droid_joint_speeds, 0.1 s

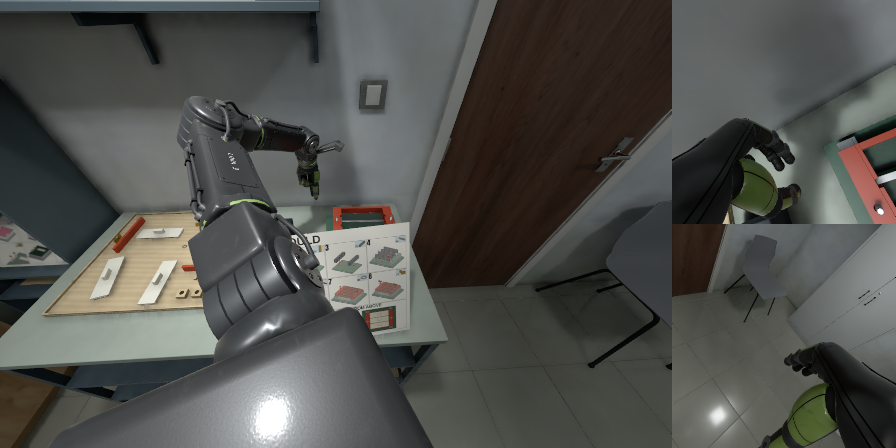R joints 129 93 -83 126 -85 97 -147, 328 -377 1212, 1 0 -100, 100 1 1, 96, tips 15 -12 123, 21 106 124, 4 106 125, -13 107 122, -28 104 102. L joints 27 106 -60 74 99 -51 52, 263 727 949, -5 -30 -95, -23 -92 31, 22, tips 15 -28 125, 24 -66 126, 6 -65 125, -10 -40 66, -21 -39 59. Torso joints 459. Base. Head 66 43. Camera 56 77 1433, 30 67 -68, 91 -41 0

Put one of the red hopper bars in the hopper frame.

[-0.03, -0.02, -0.03, -0.04, -0.03, -0.04, -0.02, 0.00, 0.000, 0.000, 0.000, 0.000, 0.000, 0.000, 0.000, 0.000, 0.000, 0.000, 0.000, 0.000, 0.000, 0.000, 0.000, -0.02, -0.03, 0.06, -0.01, -0.05, -0.04, 0.03, 0.77, 0.000, 0.000, 0.000, 0.000, 0.000, 0.000, 0.000, 0.000, 0.000, 0.000, 0.000, 0.000, 0.000, 0.000, 0.000, 0.000, -0.251, 0.080, 0.31, 0.00, 0.00]
